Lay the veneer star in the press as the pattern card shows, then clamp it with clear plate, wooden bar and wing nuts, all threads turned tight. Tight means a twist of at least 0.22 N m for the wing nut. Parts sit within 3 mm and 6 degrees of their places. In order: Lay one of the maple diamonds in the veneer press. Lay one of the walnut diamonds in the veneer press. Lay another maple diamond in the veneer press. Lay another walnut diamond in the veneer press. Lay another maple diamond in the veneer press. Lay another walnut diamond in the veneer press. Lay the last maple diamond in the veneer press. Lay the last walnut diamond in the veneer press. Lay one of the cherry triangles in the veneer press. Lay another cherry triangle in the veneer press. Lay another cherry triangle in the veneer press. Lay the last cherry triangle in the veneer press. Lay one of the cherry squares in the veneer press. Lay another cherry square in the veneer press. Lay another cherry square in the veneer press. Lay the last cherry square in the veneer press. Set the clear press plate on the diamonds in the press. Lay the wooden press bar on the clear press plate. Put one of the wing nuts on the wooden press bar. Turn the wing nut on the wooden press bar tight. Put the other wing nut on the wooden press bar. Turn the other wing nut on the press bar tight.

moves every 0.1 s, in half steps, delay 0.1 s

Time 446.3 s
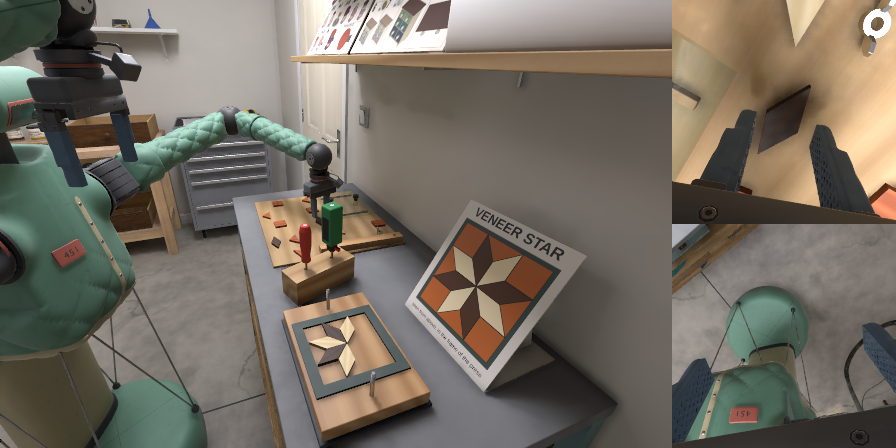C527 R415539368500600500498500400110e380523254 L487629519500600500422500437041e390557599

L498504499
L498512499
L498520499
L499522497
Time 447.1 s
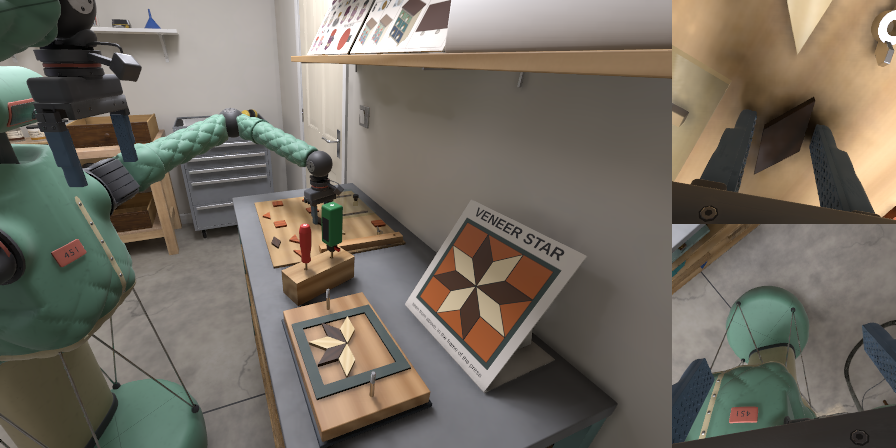C527 R415539368500600500498500400110e380523254 L487636519500600500422500437041e391560599

hold
hold
L498496499500500500460
Le509492494
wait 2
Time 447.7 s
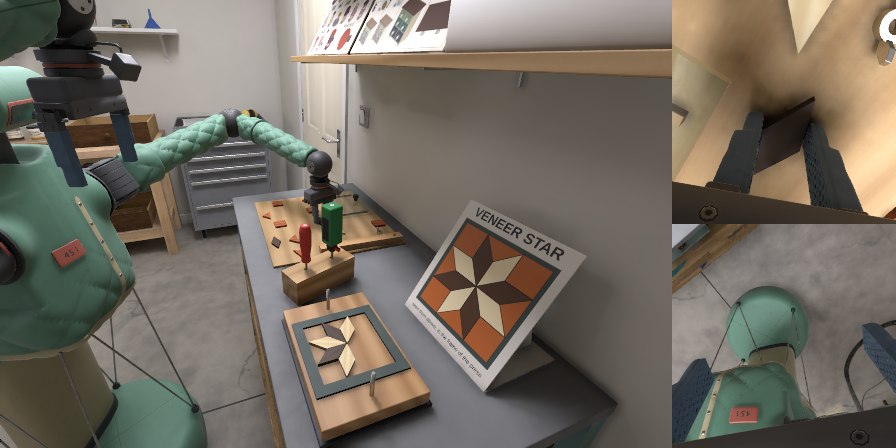C527 R415539368500600500498500400110e380523254 L487635519500600500422500437028e391559599

L499494497
L499480497
L502464494
L515444474
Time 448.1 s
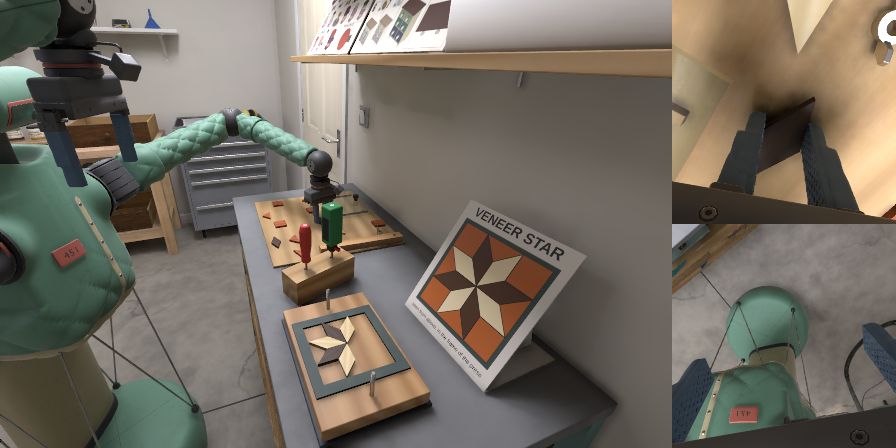C527 R415539368500600500498500400110e380523254 L488634519500600500422500437028e391558598

L530434450
L545444427e572456444
L553462413e585458431
L557476408e588468426
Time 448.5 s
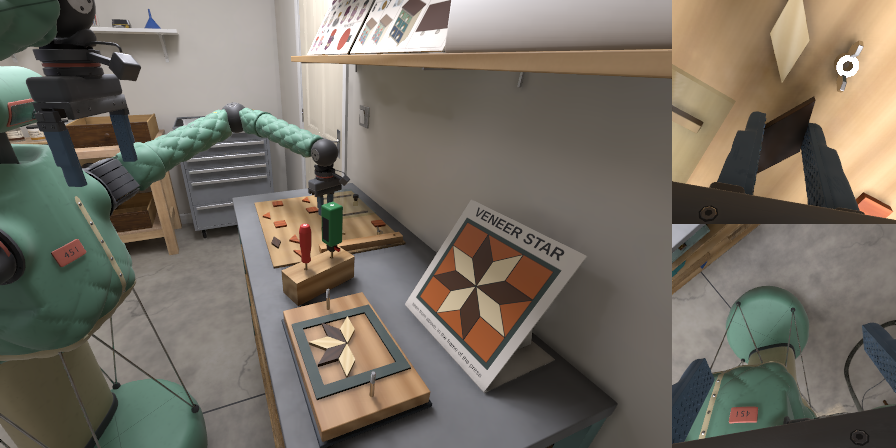C527 R414539368500600500497500400110e380523254 L494623510500600500422500437028e399552592

L559482407e587478423
L559484407e588484419
L559486407e583484415
L559486407e581488411
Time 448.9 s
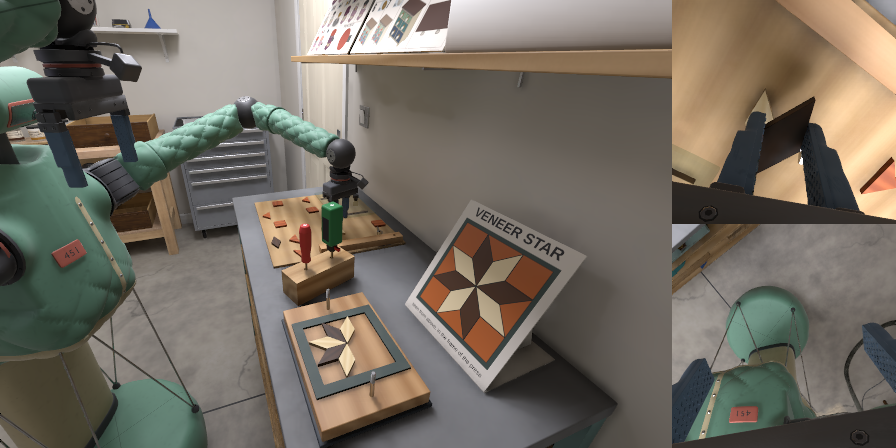C527 R415539368500600500498500400110e380523254 L506619491500600500422500437028e415546577

L559484407e577492409
L559486407e575496405
L560488410e570500405
L560488410498496499500e568504401
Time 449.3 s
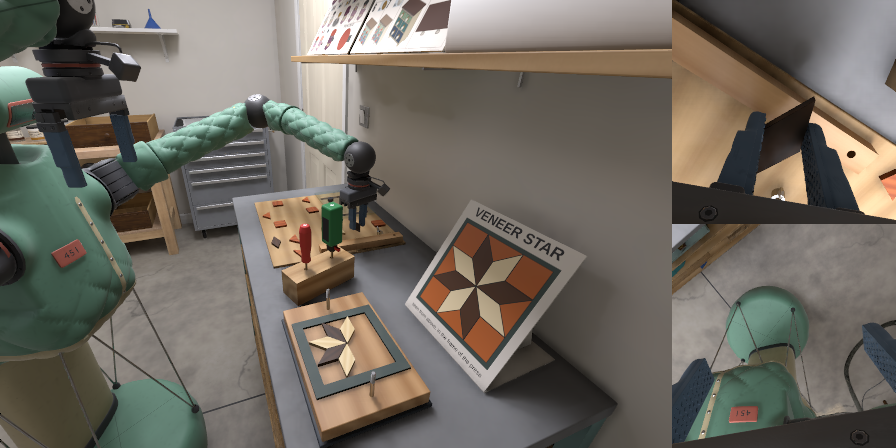C527 R415539368500600500498500400110e380523254 L519617471500600500422500437028e430543559

L562486411498492499500e566508397
L561486413501488498500e561508394
L562486411501486498500e558510387
L552486408499486497500e552510389
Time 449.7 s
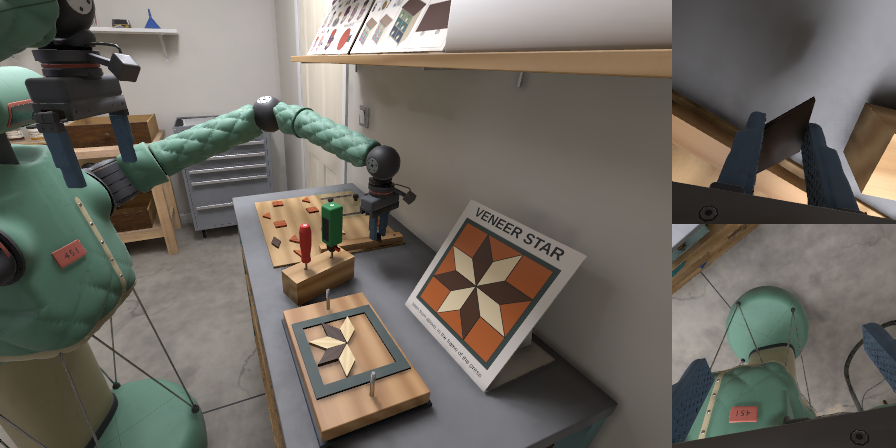C527 R415539368500600500498500400110e380523254 L534614449499600501427500432028e445542534

L538490403498486499500e546514392
L515490395498486499500e539510399
L494494394499486497500e532508406
L480492394499488497500e525504414
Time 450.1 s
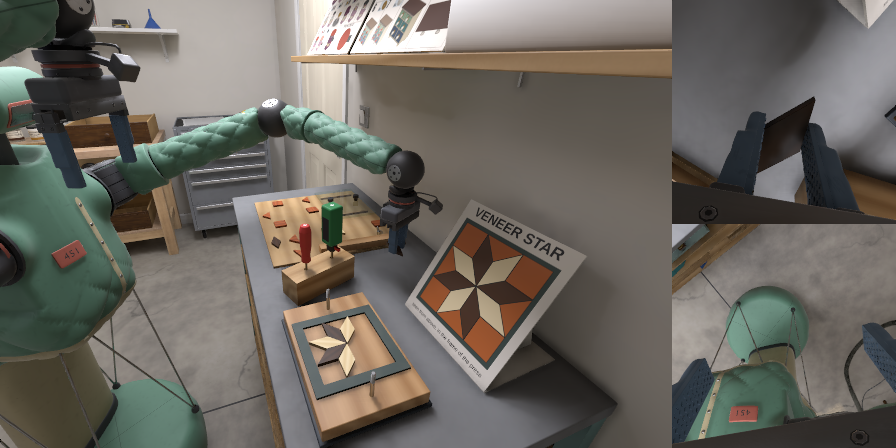C527 R415539367500600500498500400110e380523254 L541613431499600500433500426028e451542519

L472494396500488500500e521506416
L465494395500486500500e518506416
L460498396500486500500e515506417
L459498398498486499500e513506420
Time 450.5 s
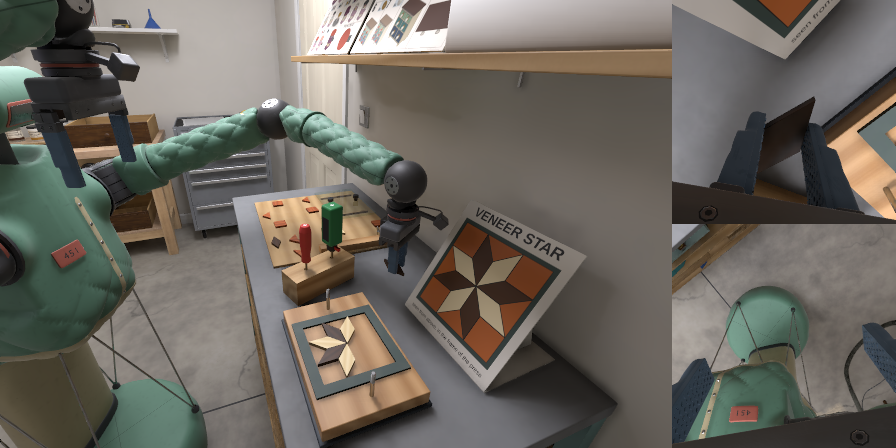C527 R414539367500600500497500400110e380523254 L535613405500600501442501419028e454540500

L457496401498486499500e512504418
L456496403500486500500e509508420
L452500400500486500500e507510414
L451504402498486499500e506510416
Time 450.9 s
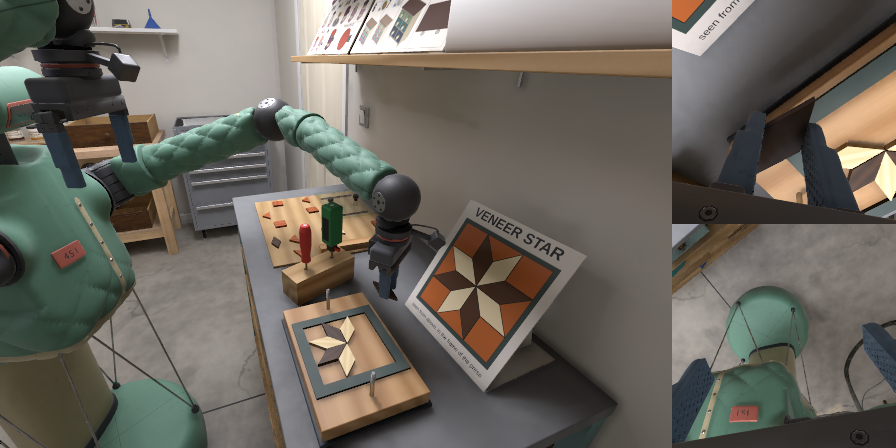C527 R415539367500600500497500400110e380522254 L528613387500600501449501414028e455538489

L451510402498488499500e505514415
L458528414499492502500e506526421
L462544426499494502500
L476546456
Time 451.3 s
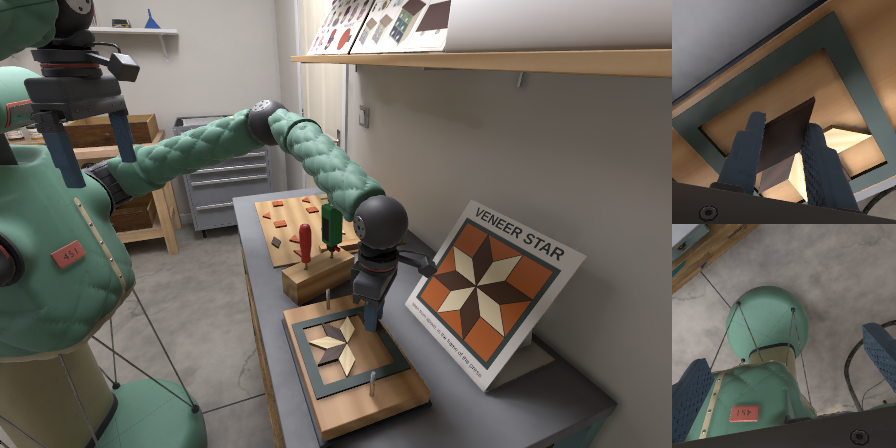C527 R414539367500600500498500400110e381522254 L517617364500600501457500410028e455540471

L487538480
L495520497
hold
hold
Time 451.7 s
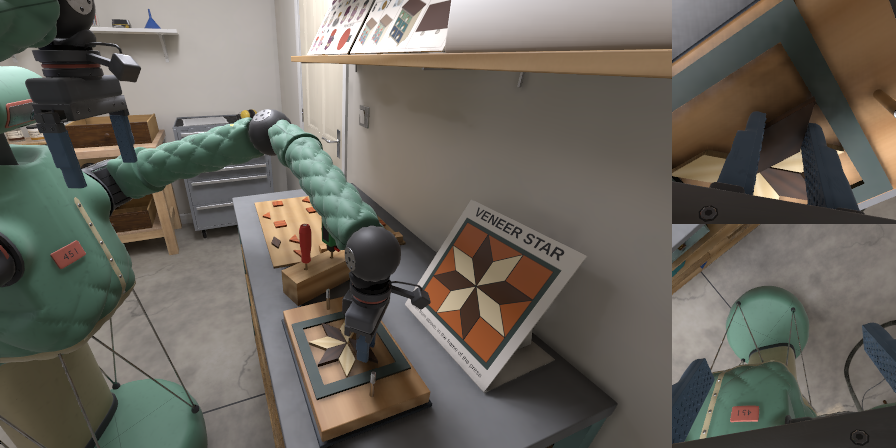C527 R415539368500600500498500400110e381522254 L515625360500600500458500409028e456543469

hold
hold
hold
L498498506
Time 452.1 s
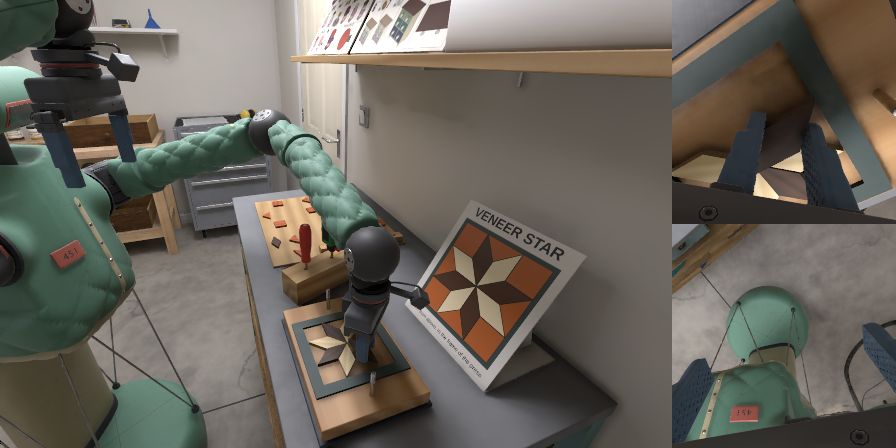C527 R414539367500600500497500400110e381522254 L515624359500600500458500409028e456543469

L499496509
L498496506
hold
hold
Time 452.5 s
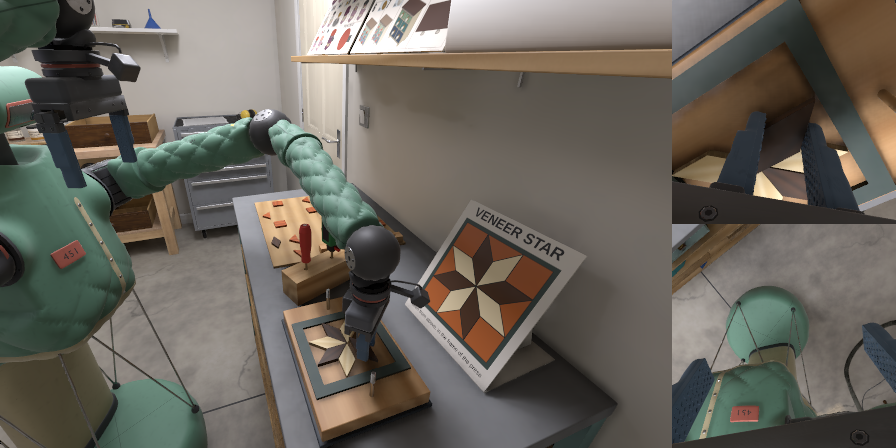C527 R415539368500600500498500400110e381522254 L515624360500600500458500409028e456543470

hold
L496502502
L496508502500502500500
L498510503
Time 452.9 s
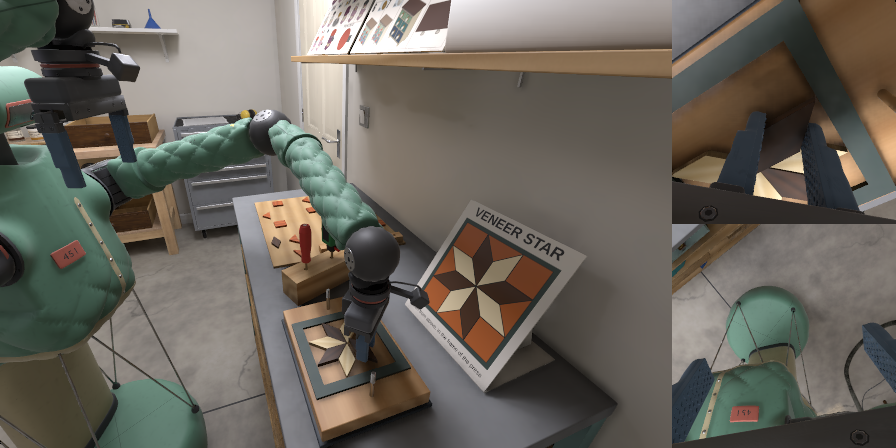C527 R415539367500600500498500400110e381522254 L515625360500600500458500409028e456543470

L499506502
L497502501
L494500501
L494498501
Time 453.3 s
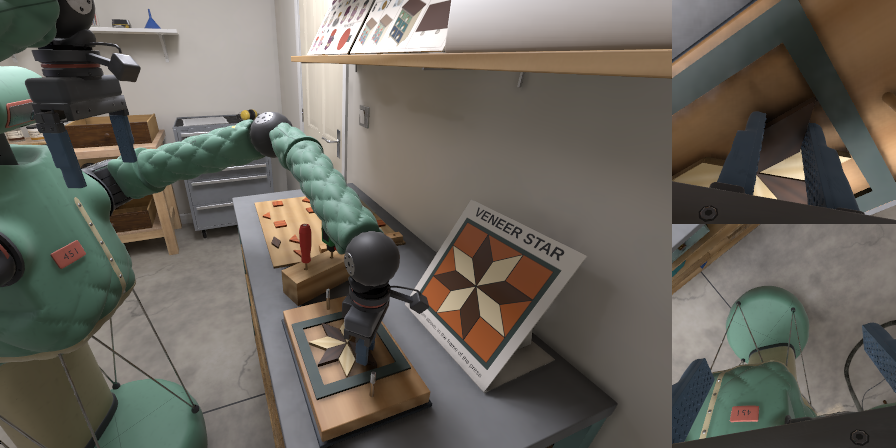C527 R415539367500600500498500400110e381522254 L515627360500600500457500410028e456544470

L496498502
L496500502e501508484
L496504502e501512487
L497502501
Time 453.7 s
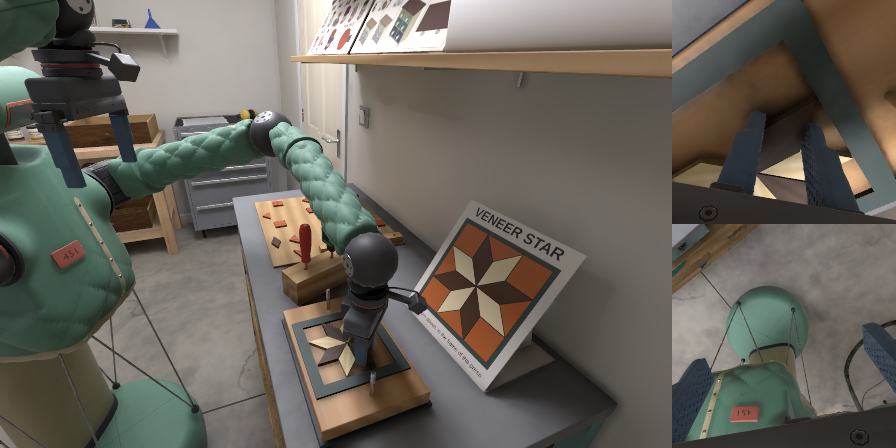C527 R415539368500600500498500400110e381522254 L514628360500600500457500410028e456544470

L499502502
hold
hold
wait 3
L496496502
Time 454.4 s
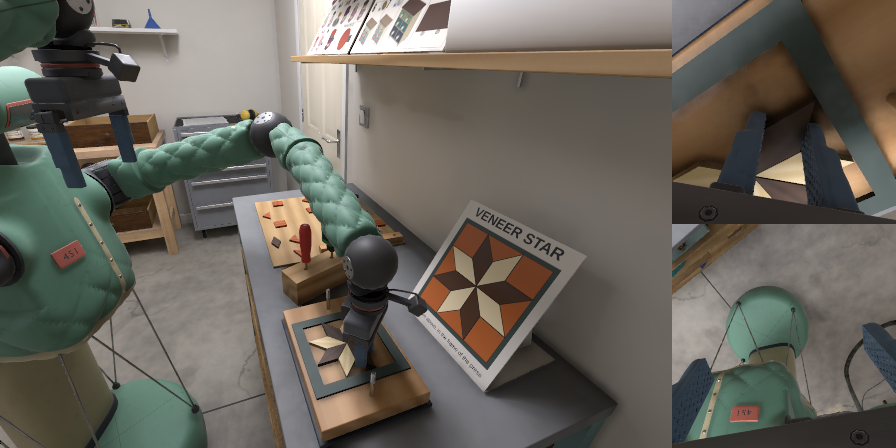C527 R415539367500600500498500400110e381522254 L514629360500600500457500410028e456544470

hold
L497496501
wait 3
L496498502500500500513
hold
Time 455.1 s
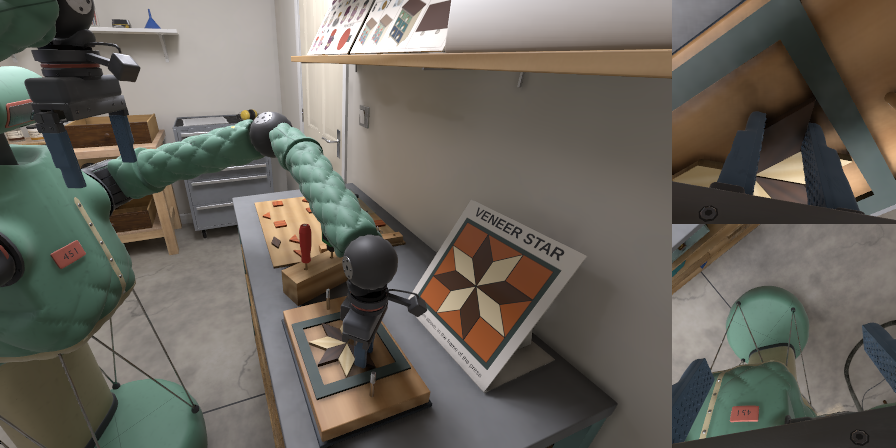C527 R415539367500600500498500400110e381522254 L514629360500600500457500410028e456544470

hold
L499496502
L499492502
L498480503
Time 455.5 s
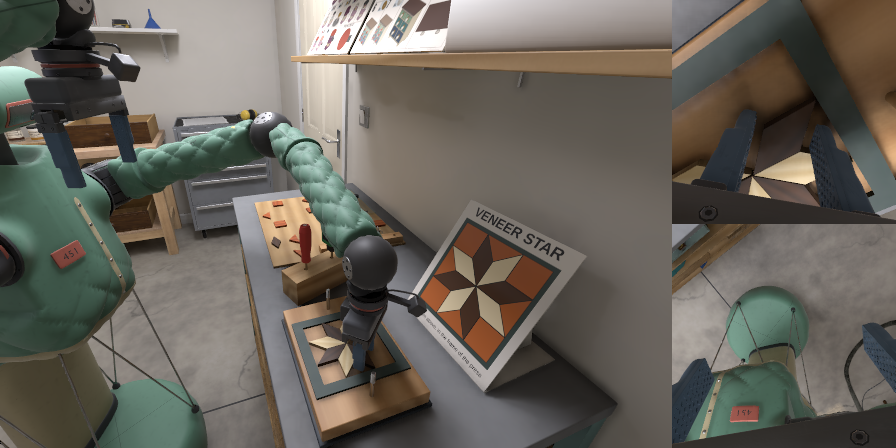C527 R415539367500600500498500400110e381522254 L514629360500600500457500410041e456544470

L502464508
L514448530e497492512
L527444558e497486527
L541460581e502500542
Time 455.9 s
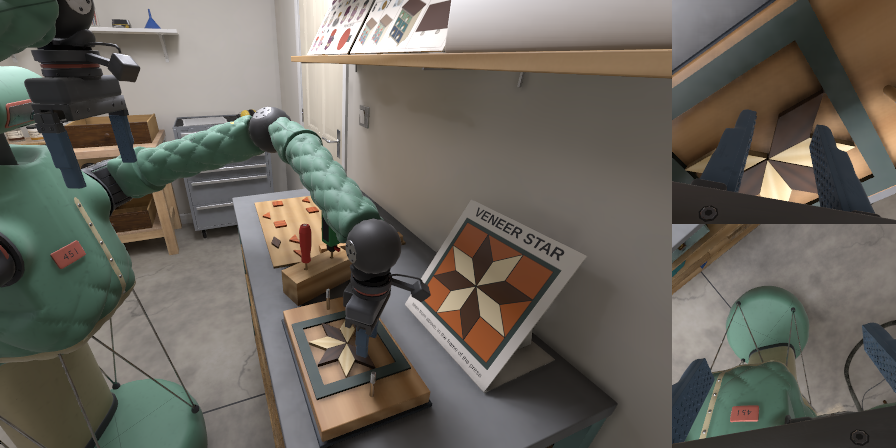C527 R415539367500600500498500400110e381522254 L516621364500600500457500410041e456542472

L548482595e505512551
L551496599e507522552
L550500601e505520551
L546502598e505524548
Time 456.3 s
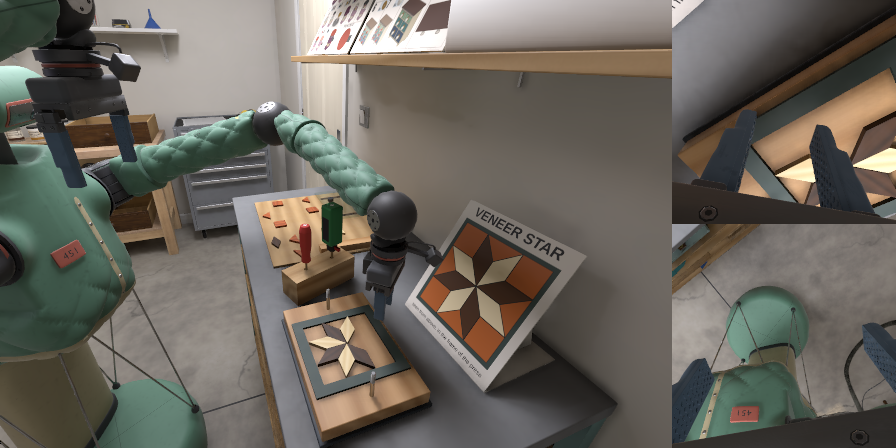C527 R415539368500600500498500400110e381522254 L527618383500600500457500410041e455540485

L544500602e504522550
L542502605e501522550
L540502604e500522548
L536502606e499522549
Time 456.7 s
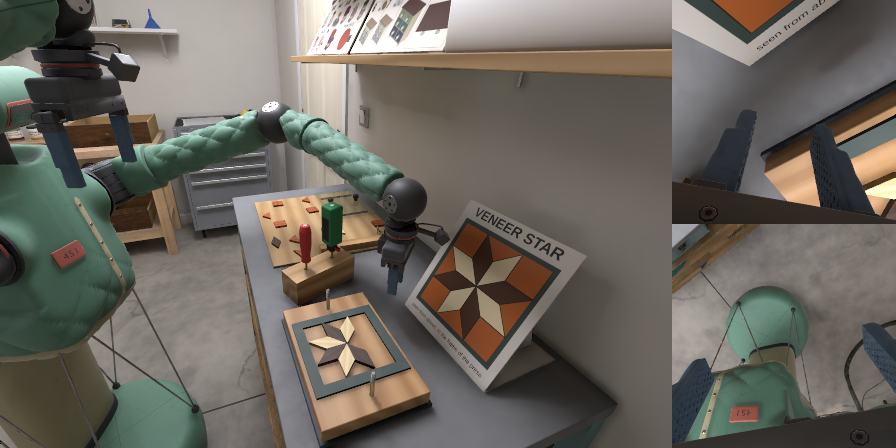C527 R414539368500600500498500400110e380522254 L537619407500600500457500410041e455542501

L532500606e496520550
L526502607e494520553
L520502610e491520558
L505500610e486512562
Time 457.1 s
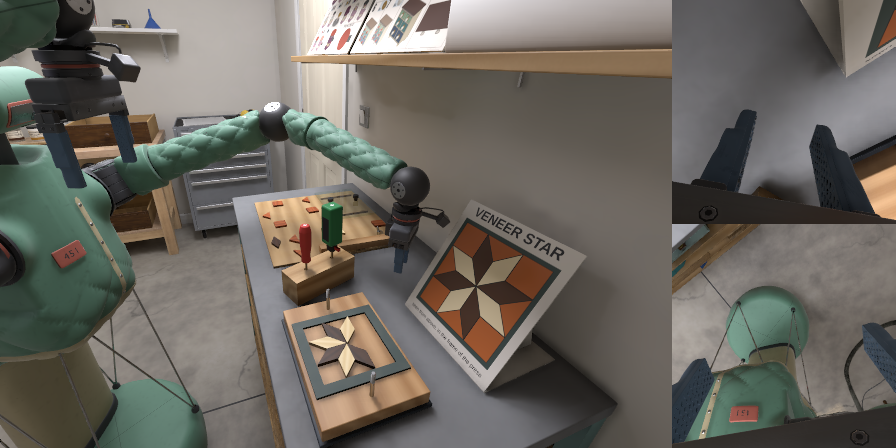C527 R415539368500600500498500400110e380523254 L543620426500600500457500410041e453543512

L491502613e481512571
L478500609e475508576
L465500606e470506580
L455498604e463504583
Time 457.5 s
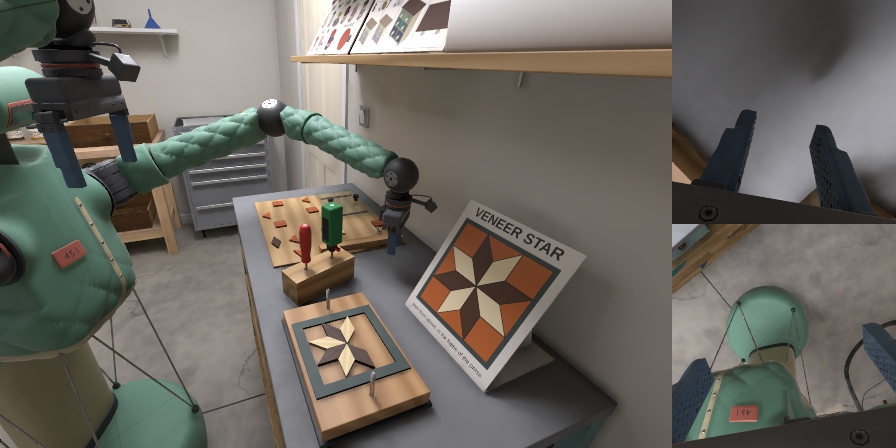C527 R415539368500600500498500400110e380523254 L541621449500600500457500410041e447543529

L446502599500500500500e460504581
L441502595e454504582
L438498593e453506581
L434500591e450508577
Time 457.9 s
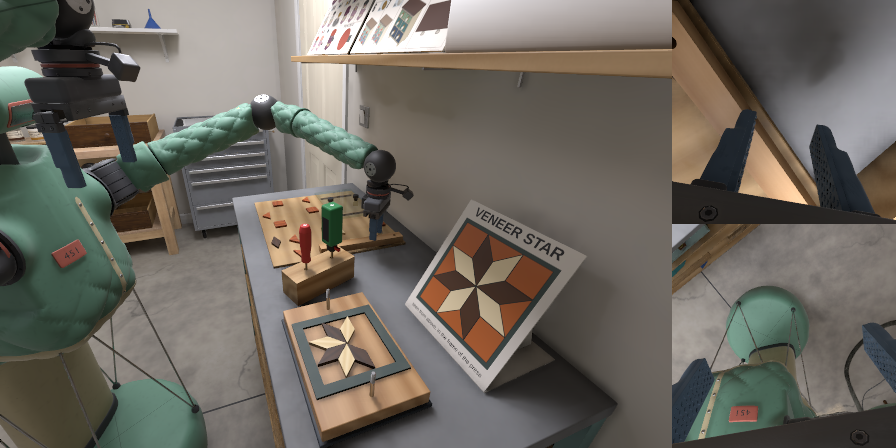C527 R414539368500600500498500400110e380523254 L530621469500600500457500410041e437542549

L431500589e446510577
L429502588e443512575
L428504587e441516574
L429510581e442518568
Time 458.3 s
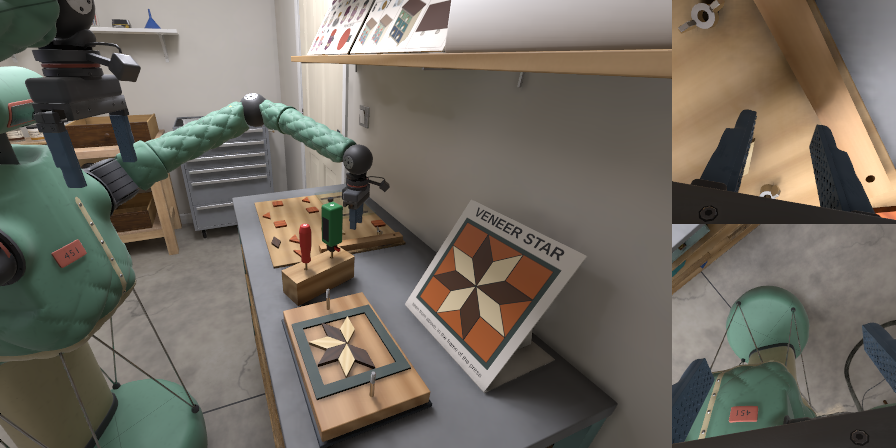C527 R415539368500600500498500400110e380523254 L516622488500600500457500410041e423543568

L435520572e448522559
L454526549
L477526525
L491518506
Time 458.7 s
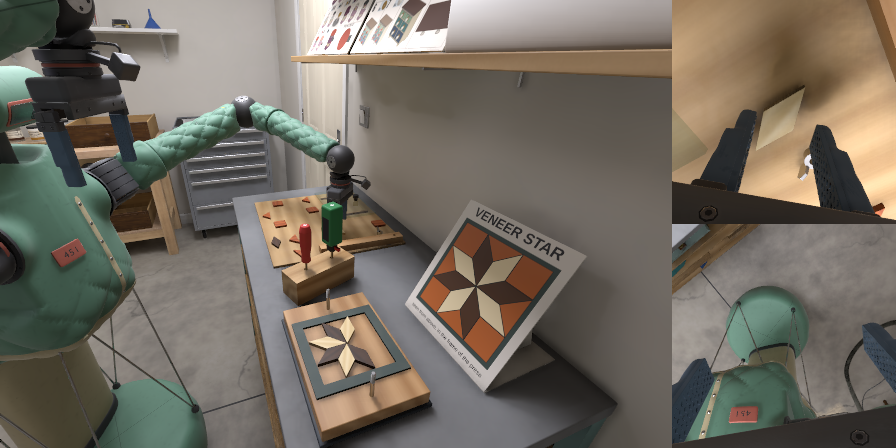C527 R414539368500600500497500400110e380523254 L505627501500600500457500410041e411546582

L497506501
hold
hold
hold
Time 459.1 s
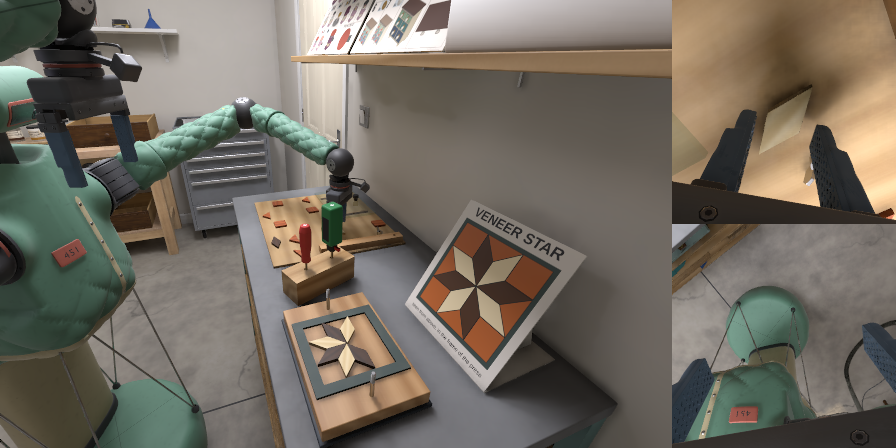C527 R415539368500600500498500400110e380523254 L504629502500600500457500410041e410548583

hold
L499498497
L498498496
hold
hold
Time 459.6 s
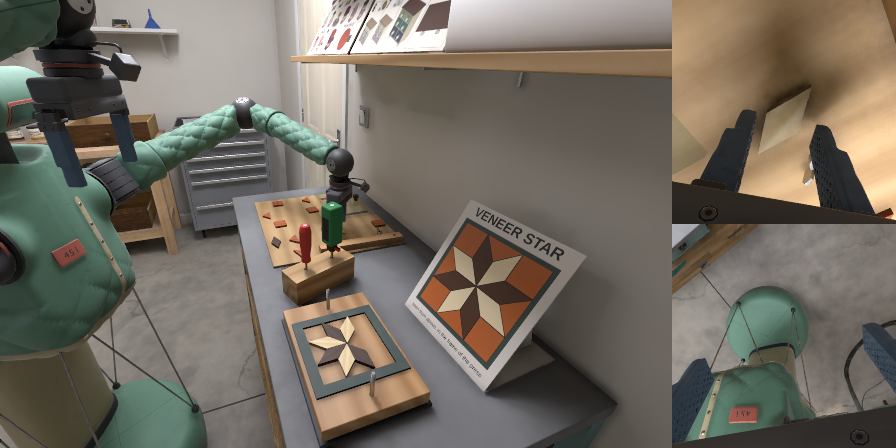C527 R415539368500600500498500400110e380523254 L504629501500600500457500410041e410548582

L498496499
hold
L498500499
L498506499
L500514500
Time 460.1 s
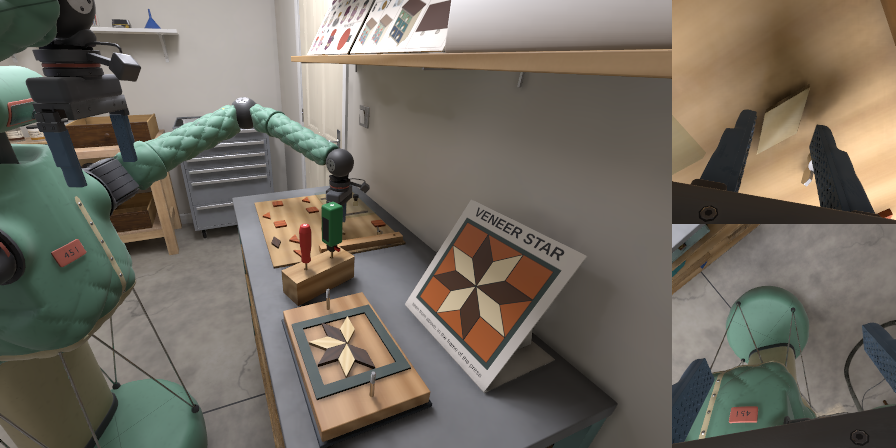C527 R415539368500600500498500400110e380523254 L504629501500600500457500410041e410548582

L500522500
L497522501
L497518501
L497510501
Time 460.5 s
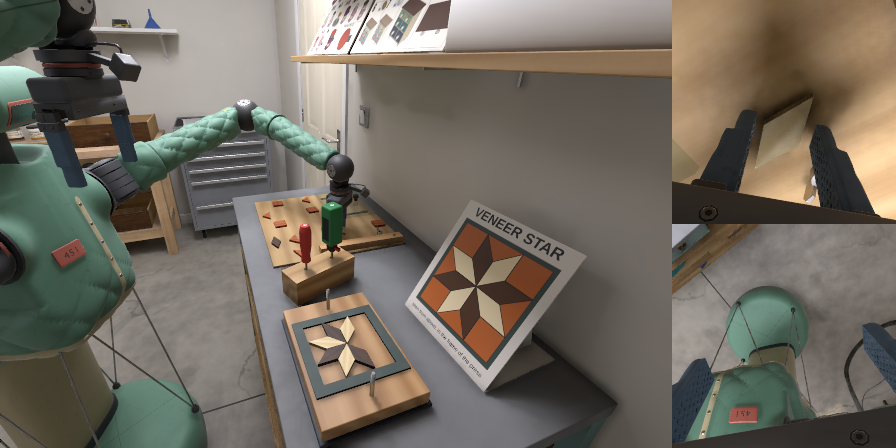C527 R415539368500600500498500400110e380523254 L505634501500600500457500410041e411550582

hold
hold
hold
L498496499500500500460
hold
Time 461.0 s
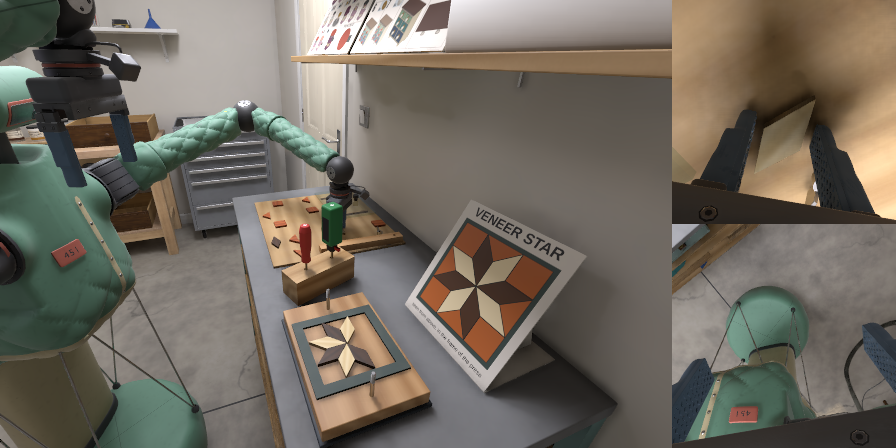C527 R415539368500600500498500400110e380523254 L504635501500600500457500410041e411550582

hold
hold
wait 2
L498488499e509494489
L498474499e506488490
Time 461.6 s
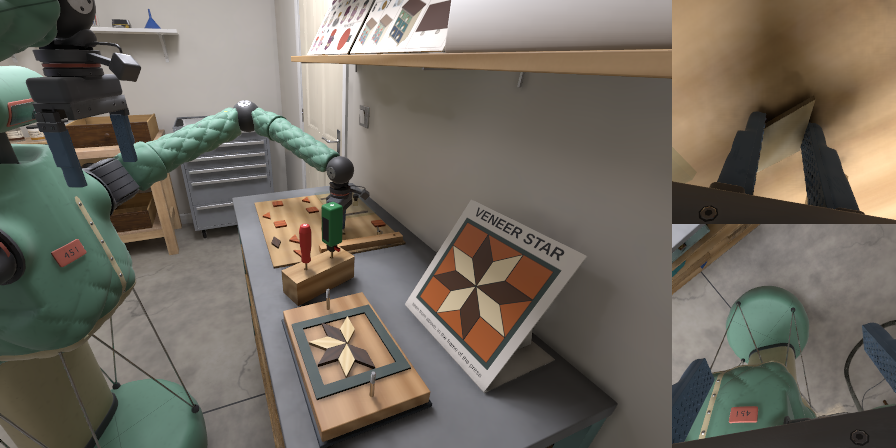C527 R415539368500600500498500400110e380523254 L505635501500600500457500410028e411550582

L504450491501496498500e510482485
L513428480500492500500e518474476
L529422459500488500500e535468456
L544438438500486500500e555470436
